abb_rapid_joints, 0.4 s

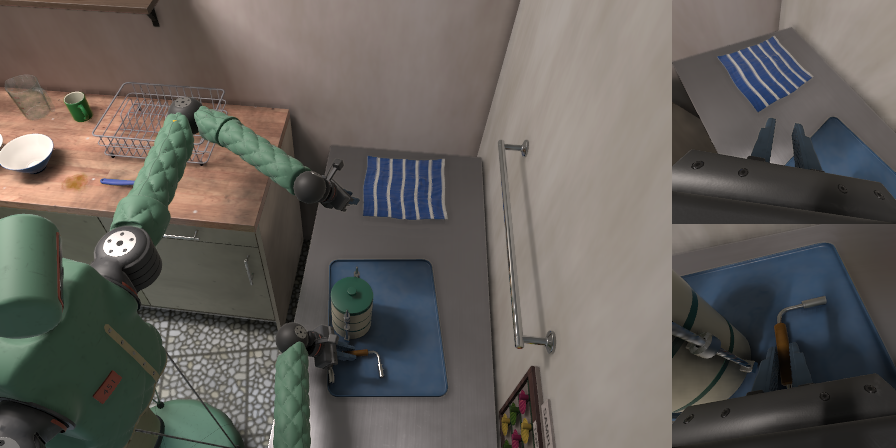R joints 73 4 -102 109 -161 84 94, 627 299 24, 72 27 -64, 34 -94 -2, 17. L joints 91 103 -90 132 -135 84 82, 540 690 251, 44 55 -71, 78 -63 0, 24. Torso joints 697. Camera 756 -317 1427, -16 60 -78, 97 24 -2
T_ROB_R: MoveAbsJ [72.8,4.2,-101.7,108.7,-161.5,83.5,94.1], vmax, fine, tool0;
T_ROB_R: g_MoveTo 16.6;
T_ROB_L: MoveAbsJ [91.3,103.0,-90.1,131.9,-134.5,83.7,82.0], vmax, fine, tool0;
T_ROB_L: g_MoveTo 24.5;
Set_torso [696.6];

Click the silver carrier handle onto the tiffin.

T_ROB_R: MoveAbsJ [76.6,8.9,-98.5,113.9,-156.0,76.7,90.0], vmax, fine, tool0;
T_ROB_R: g_MoveTo 0.0;
T_ROB_L: MoveAbsJ [91.3,103.0,-90.0,132.0,-134.5,83.7,82.0], vmax, fine, tool0;
